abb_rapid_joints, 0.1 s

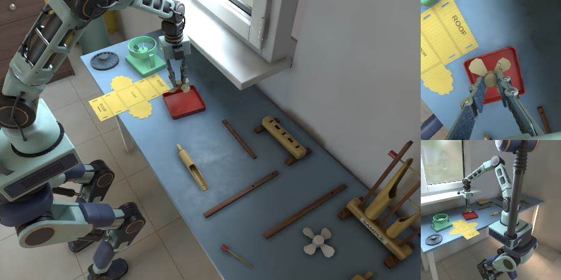R joints 25 40 38 97 -30 53 -49, 546 20 830, 0 0 -100, 96 -29 0, 25. Torso joints 263. Base. Camera 57 -796 1632, 39 49 -78, 78 -62 0
MoveAbsJ [25.3,40.1,38.0,97.3,-29.6,52.7,-48.7], vmax, fine, tool0;
g_MoveTo 24.9;
Set_torso [263.4];
Set_base [0.0,0.0,0.0];

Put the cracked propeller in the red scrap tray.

MoveAbsJ [27.6,42.1,37.6,98.5,-32.7,50.5,-49.2], vmax, fine, tool0;
g_MoveTo 16.4;
